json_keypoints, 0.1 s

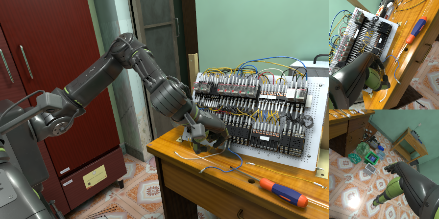R 522 32 166, 0 0 -100, 100 0 0, 96, tips 15 -12 123, 21 106 124, 4 106 125, -13 107 122, -28 104 102. L 459 467 73, -19 14 -97, -43 -90 -5, 10, tips 17 -28 107, 18 -62 108, 6 -43 75, -10 -40 66, -21 -39 59. Camera 767 28 425, -68 63 -38, 71 69 -12
{"right": {"points": [521.8, 31.7, 285.5, 463.6, 31.6, 165.6, 579.6, 31.4, 165.4], "thumb": [14.9, -12.0, 123.1], "index": [21.1, 105.6, 124.2], "middle": [3.9, 106.3, 125.3], "ring": [-12.6, 106.7, 121.6], "little": [-28.2, 104.3, 102.2]}, "left": {"points": [481.3, 450.3, 189.6, 452.8, 453.6, 72.1, 465.5, 480.3, 73.5], "thumb": [17.2, -28.1, 106.8], "index": [17.9, -62.4, 108.2], "middle": [6.3, -43.0, 74.7], "ring": [-10.1, -40.1, 65.9], "little": [-21.4, -39.2, 59.4]}}

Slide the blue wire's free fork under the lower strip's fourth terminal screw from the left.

{"right": {"points": [521.4, 31.8, 285.5, 463.3, 31.8, 165.6, 579.3, 31.6, 165.5]}, "left": {"points": [480.7, 452.9, 189.4, 454.4, 453.8, 71.7, 462.1, 477.7, 72.8], "thumb": [17.2, -33.1, 106.7], "index": [18.0, -61.4, 108.2], "middle": [6.3, -43.2, 75.2], "ring": [-10.1, -39.7, 66.4], "little": [-21.1, -39.1, 59.4]}}
